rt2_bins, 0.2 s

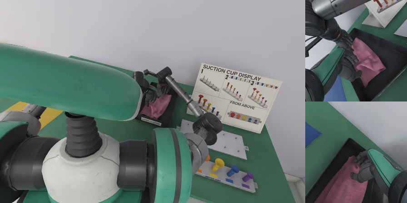R 632 -252 23, -10 4 -99, 94 -32 -11, 35, tips 15 22 124, 21 73 126, 4 72 125, -12 72 121, -28 74 109. L 500 -186 63, 1 0 -100, -81 59 0, 30, tips 15 -24 124, 21 -69 125, 4 -69 125, -12 -70 122, -27 -72 109. Base. Camera -104 -114 619, 74 -10 -67, -3 -99 11

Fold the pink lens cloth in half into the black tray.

0 128 128 128 128 128 128 157 128 128 128 128 128 128 128 128 128 128 128 128 128 128 128 135 124 123 128 128 126 175 128 128 128 128 128 128 128 128 128 128 128 128 128 128 128 128 128 128
